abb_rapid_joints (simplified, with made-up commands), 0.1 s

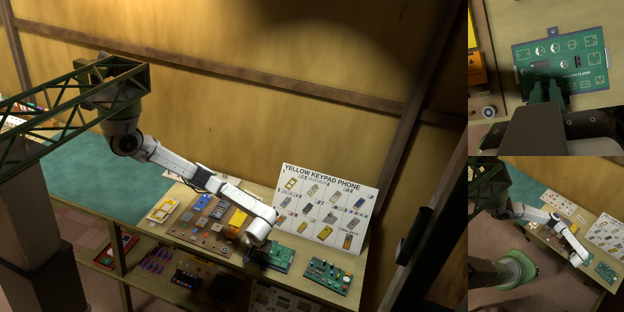R joints 33 47 77 76 -24 -97 -106, 511 -488 889, 39 2 -92, 4 -100 -1, 17. Torso joints 592. Base. Camera -507 -770 2084, 76 32 -57, 43 -90 7
MoveAbsJ [33.4,47.1,77.2,76.4,-23.9,-96.6,-105.8], v10, fine, tool0;
g_MoveTo 17.1;
Set_torso [592.1];
Set_base [0.0,0.0,0.0];

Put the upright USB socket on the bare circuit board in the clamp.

MoveAbsJ [33.0,47.4,76.5,77.9,-24.4,-98.2,-106.4], v60, fine, tool0;
g_MoveTo 17.0;
Set_base [-0.2,-0.2,0.0];
